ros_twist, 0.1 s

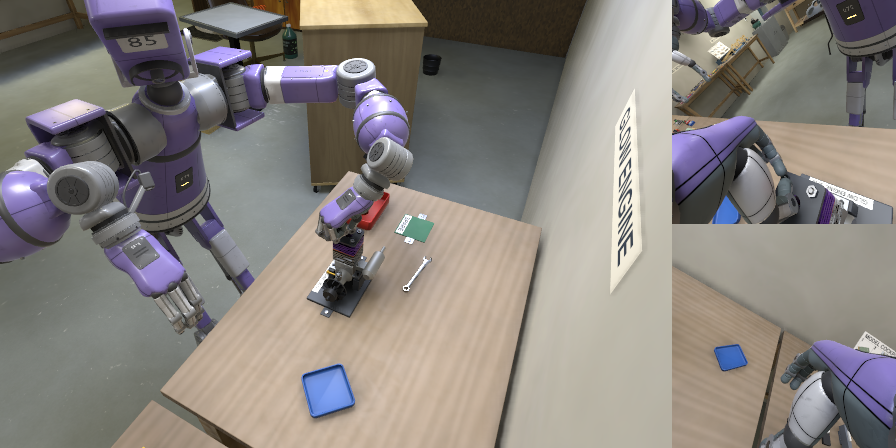R 428 -273 262, 0 0 -100, 100 -1 0, 69, tips 15 5 125, 21 89 125, 4 89 126, -12 89 122. L 479 84 157, 0 -1 -100, 51 86 -1, 0, tips 19 -35 107, 19 -56 108, 6 -44 64, -10 -43 56. Base. Camera 876 -425 796, -46 58 -68, 79 61 -1

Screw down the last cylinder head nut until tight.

right_twist: {linear: {x: 0.000, y: 0.000, z: 0.000}, angular: {x: 0.00, y: 0.00, z: 0.00}}
right_gripper: {position: 0.069}
right_thumb: {thumb_x: 0.000, thumb_y: 0.000, thumb_z: 0.000}
right_index: {index_x: 0.000, index_y: 0.000, index_z: 0.000}
right_middle: {middle_x: 0.000, middle_y: 0.000, middle_z: 0.000}
right_ring: {ring_x: 0.000, ring_y: 0.000, ring_z: 0.000}
left_twist: {linear: {x: 0.000, y: 0.000, z: 0.000}, angular: {x: 0.00, y: 0.00, z: 0.00}}
left_gripper: {position: 0.000}
left_thumb: {thumb_x: 0.000, thumb_y: 0.000, thumb_z: 0.000}
left_index: {index_x: 0.000, index_y: 0.000, index_z: 0.000}
left_middle: {middle_x: 0.000, middle_y: 0.000, middle_z: 0.000}
left_ring: {ring_x: 0.000, ring_y: 0.000, ring_z: 0.000}
cmd_vel: {linear: {x: 0.000, y: 0.000}, angular: {z: 0.00}}
